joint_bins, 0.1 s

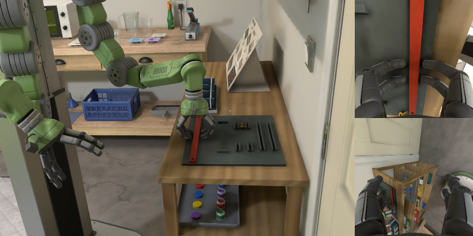R joints 56 -19 2 142 162 144 -118, 336 -313 128, 56 22 -80, -73 -32 -60, 126, tips 18 -74 147, 18 74 147, -18 74 147, -18 -74 147. L joints -10 0 30 76 131 133 159, 498 122 13, 1 0 -100, -96 -29 -1, 31, tips 18 23 131, 18 -23 131, -18 -23 131, -18 22 130. Torso joints 787. Base. Camera 937 -977 640, -38 82 -42, 92 39 -6

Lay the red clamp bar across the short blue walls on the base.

128 128 128 128 128 128 128 255 128 128 128 128 128 128 128 128 128 128 128 128 128 129 127 128 129 126 129 62 128 128 128 128 128 128 128 128 128 128 128 128 128 128 128 128
